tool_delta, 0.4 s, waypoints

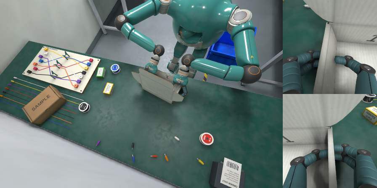R -69 798 418, -44 64 -63, -84 -4 55, 4, tips 0 -9 129, 12 12 131, -12 11 131. L 126 803 320, -28 75 -60, -88 5 47, 21, tips 0 19 127, 12 -19 129, -12 -19 128. Base. Camera 824, -11 91 39, 99 12 0

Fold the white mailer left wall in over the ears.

R495497505502506499496t500514488i500485491m500485491 L504494504500507499479t500484495i500516495m500513497 B500500500
